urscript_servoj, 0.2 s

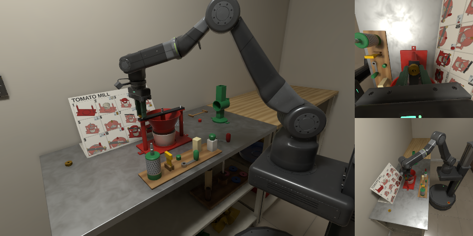R joints -32 46 58 0 75 -54, 616 270 194, 0 0 -100, 100 -6 0, 28. Torso joints 483. Base. Camera -53 730 475, 65 -67 -36, -73 -68 -4
servoj([-0.5576, 0.8062, 1.0155, -0.0011, 1.3143, -0.9484])
rq_move(190)
set_torso([0.483])
set_base([0.000, 0.000, 0.0000])

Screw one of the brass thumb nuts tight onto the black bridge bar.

servoj([-0.5581, 0.8071, 1.0141, -0.0021, 1.3164, -0.7645])
rq_move(255)
